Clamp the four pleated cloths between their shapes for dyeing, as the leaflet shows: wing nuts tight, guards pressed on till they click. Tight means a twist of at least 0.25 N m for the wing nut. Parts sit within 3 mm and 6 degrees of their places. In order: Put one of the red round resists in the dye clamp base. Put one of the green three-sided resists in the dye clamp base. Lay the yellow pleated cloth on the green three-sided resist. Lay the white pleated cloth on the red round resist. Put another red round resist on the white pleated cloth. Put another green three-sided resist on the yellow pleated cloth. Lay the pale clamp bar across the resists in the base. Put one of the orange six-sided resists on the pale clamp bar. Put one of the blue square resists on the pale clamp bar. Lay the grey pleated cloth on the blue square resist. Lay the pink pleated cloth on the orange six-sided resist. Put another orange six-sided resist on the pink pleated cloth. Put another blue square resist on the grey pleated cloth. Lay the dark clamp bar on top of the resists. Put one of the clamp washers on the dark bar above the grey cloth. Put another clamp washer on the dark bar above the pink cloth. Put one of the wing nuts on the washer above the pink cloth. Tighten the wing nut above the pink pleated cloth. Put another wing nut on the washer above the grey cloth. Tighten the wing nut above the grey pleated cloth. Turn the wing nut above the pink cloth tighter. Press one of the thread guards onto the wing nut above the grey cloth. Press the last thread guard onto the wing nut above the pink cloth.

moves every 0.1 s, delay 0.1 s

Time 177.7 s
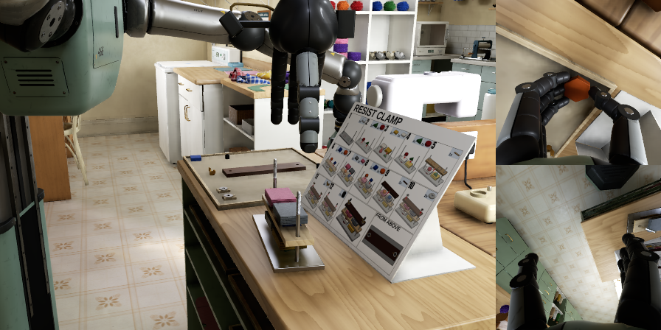C517 R520533395499600500498500600126t500425645i523574647m500574647r477574647e457454358 L571613577498600502565502424035t500525644i523479646m500472647r477479646e502509571

L497492501
L497482500t500492498i500502500m500512498r500502500
L494466500
L489453499499499500500
L477452500
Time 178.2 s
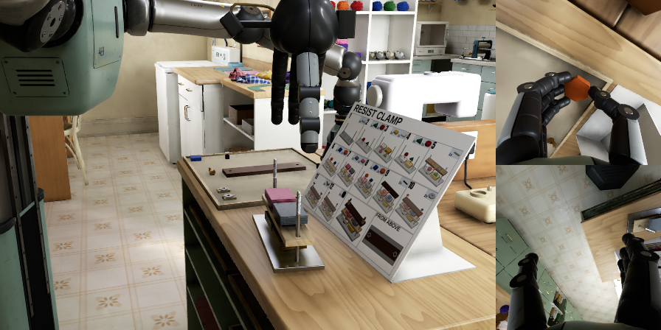C517 R520534395499600500498500600126t500425645i523574647m500574647r477574647e457454358 L570602577499600502565502424035t500525645i523481646m500472648r477481646e500498580

L466461500t500494499i500499500m500510498e477475541
L460473499t500495499m500509498r500499500
L460489499
L471502499t500496499i500499500
L487510499r500499500
